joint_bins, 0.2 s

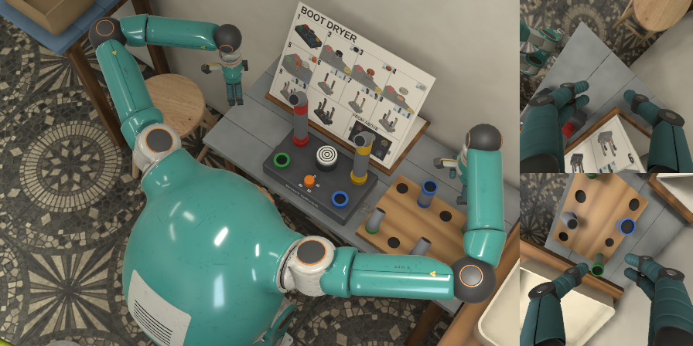R joints 105 91 -66 99 104 -98 -2, 489 -370 236, 0 1 -100, 81 59 0, 51, tips 0 -35 146, 12 34 147, -12 34 147. L joints 105 93 -77 125 -79 82 96, 412 288 152, 0 -1 -100, 76 65 -1, 50, tips 0 34 145, 12 -33 146, -12 -33 147. Torso joints 405. Base. Camera -292 -485 1701, 31 32 -89, 63 -77 -6

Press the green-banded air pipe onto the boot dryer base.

112 133 126 117 121 141 67 104 128 128 128 128 128 128 128 128 128 128 128 128 128 128 128 128 101 128 128 128 128 128 128 128 128 128 128 128 128 128
